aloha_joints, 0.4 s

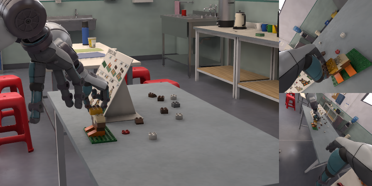R joints -17 58 61 122 -78 90 142, 383 -540 294, 1 0 -100, 66 75 1, 119, tips 21 -14 152, 30 130 154, 6 130 155. L joints 100 48 -104 126 30 -88 84, 604 174 100, 1 28 -96, -100 -3 -2, 11, tips 19 -37 152, 23 -82 154, 9 -56 79. Torso joints 497. Base. Camera 295 -1567 554, 26 94 -22, 96 -27 -2
[1.741, 0.845, -1.823, 2.207, 0.531, -1.537, 1.459, 0.10, 0.019, -0.037, 0.152, 0.023, -0.082, 0.154, 0.009, -0.056, 0.079, -0.288, 1.012, 1.062, 2.138, -1.366, 1.565, 2.479, 1.00, 0.021, -0.014, 0.152, 0.030, 0.130, 0.154, 0.006, 0.130, 0.155, 0.497, 0.000, 0.000, 0.000]

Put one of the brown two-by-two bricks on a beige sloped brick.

[1.741, 0.850, -1.821, 2.208, 0.537, -1.531, 1.450, 0.00, 0.019, -0.036, 0.152, 0.023, -0.081, 0.154, 0.009, -0.056, 0.079, -0.286, 1.014, 1.065, 2.139, -1.363, 1.566, 2.482, 1.00, 0.021, -0.014, 0.152, 0.030, 0.130, 0.154, 0.006, 0.130, 0.155, 0.496, 0.000, 0.000, 0.000]
